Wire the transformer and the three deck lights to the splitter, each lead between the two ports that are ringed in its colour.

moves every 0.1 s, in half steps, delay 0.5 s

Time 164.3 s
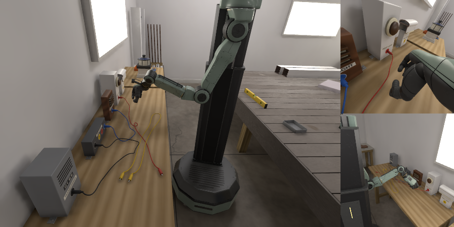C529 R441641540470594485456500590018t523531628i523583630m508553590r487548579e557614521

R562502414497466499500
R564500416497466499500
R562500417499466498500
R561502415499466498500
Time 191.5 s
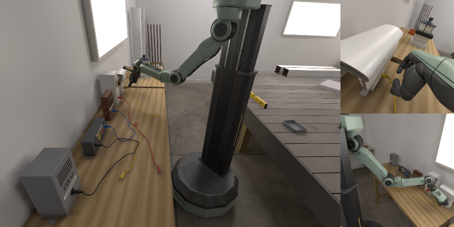C529 R414641624466594497492500600011t522535629i524577631m508552585r487551573e514596552

hold
hold
hold
hold
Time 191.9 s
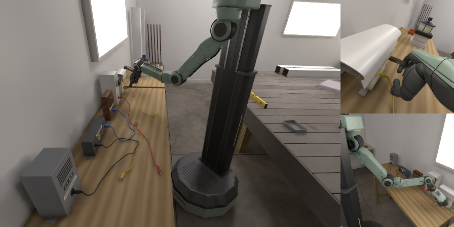C529 R414641624466594497492500600012t522535629i524578631m507553589r487548579e514595552

hold
hold
hold
hold
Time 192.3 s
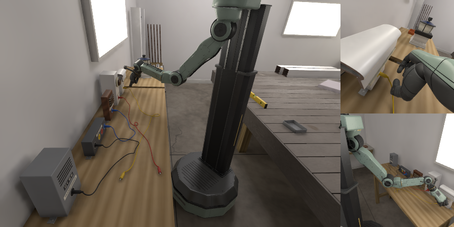C529 R414641624466594497492500600012t522535629i524578631m507553589r487548579e513595552

hold
hold
hold
hold
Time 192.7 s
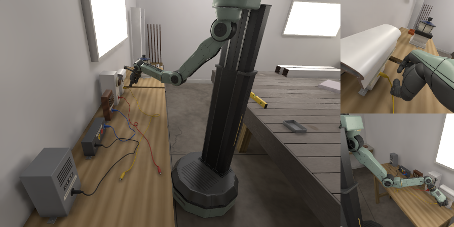C529 R414641624466594497492500600012t522535629i524578631m507553589r487548579e513595552

hold
hold
hold
hold
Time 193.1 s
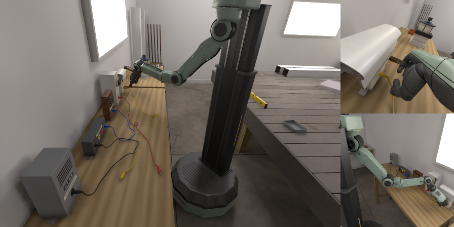C529 R414641624466594497492500600012t522535629i524578631m507553589r487548579e513595552

hold
hold
R509498474500494500500
R518498449500486500500
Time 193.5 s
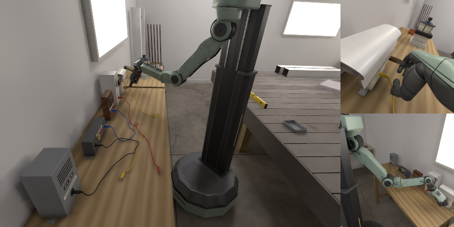C529 R414641624466594497492500600012t522535629i524578631m507553589r487548579e513595552

R528500423500480500500
R532500408500474500500
R535500401500472500500
R535500401498472501500
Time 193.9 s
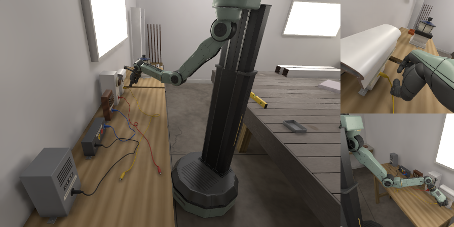C529 R414641622466594497490500599012t522535629i524578631m507553589r487548579e515597551

R535502399498472501500
R535502399499472498500
R535500399499472498500
R533500400498472501500
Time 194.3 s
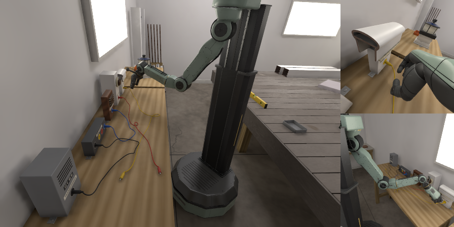C529 R420641606467594492475499597012t522535629i524578631m507553589r487548579e527606541

R533502400497472499500
R535502399497472499500
R534500397497472499500
R534500397499472498500
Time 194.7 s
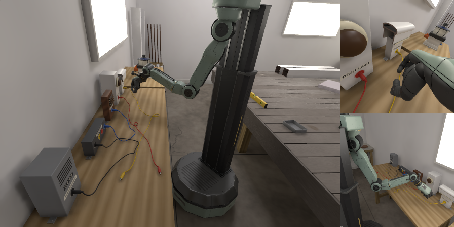C529 R427641583470594486456499590012t522535629i524578631m507553589r487548579e539613532

R535500399499470498500
R535502399497470499500
R532502398498472501500
R532500398498472501500
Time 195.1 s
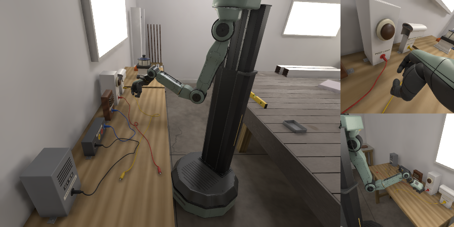C529 R436641558473594479436499577012t522535629i524578631m507553589r487548579e551616525

R534500397497472499500
R535502399497472499500
R535502399499472498500
R534500397499472498500
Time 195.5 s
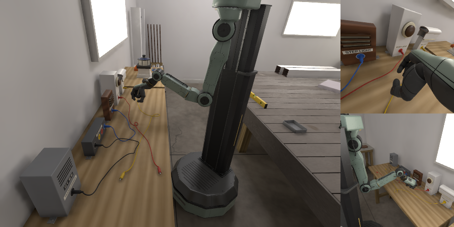C529 R443641538478594475423499564012t522535629i524578631m507553589r487548579e562618521

R534500397497470499500
R534500397497470499500
R532500398497472499500
R532500398497472499500
